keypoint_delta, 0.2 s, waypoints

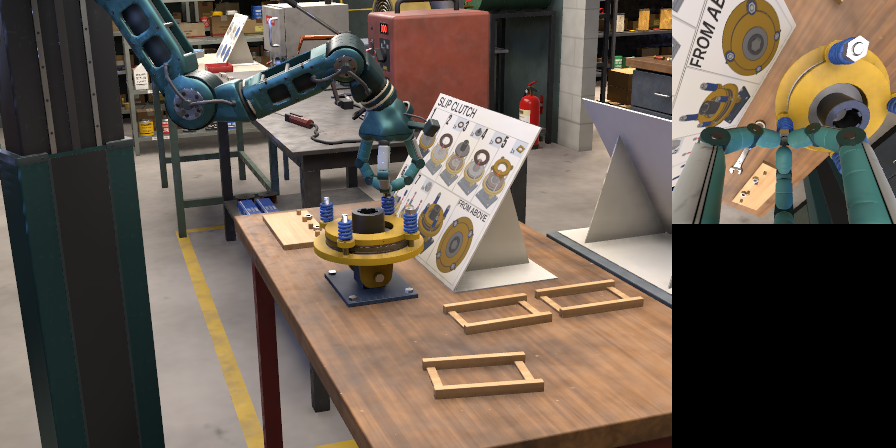R 76 380 1426, -1 100 0, -94 0 -34, 11, tips 0 -14 138, 12 7 138, -11 7 138. Base. Camera 529, -1 29 96, 100 4 0

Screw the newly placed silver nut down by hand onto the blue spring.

R500499500498500513506500485t500500500i500500498m499500500 B499500500
